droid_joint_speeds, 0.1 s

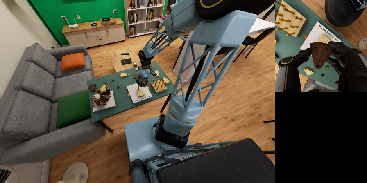R joints 34 18 37 130 -17 37 -116, 529 -10 982, -1 1 -100, -66 75 1, 61, tips 0 -41 175, 30 31 177, 0 43 178, -30 29 177. Torso joints 499. Base. Camera 9 185 1639, 54 -14 -83, -25 -97 0

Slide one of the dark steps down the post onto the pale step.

[-0.06, 0.09, -0.06, 0.02, -0.10, -0.09, 0.09, 0.70, 0.000, 0.000, 0.000, 0.000, 0.000, 0.000, 0.000, 0.000, 0.000, 0.000, 0.000, 0.000, 0.000, 0.000, 0.000, 0.00]
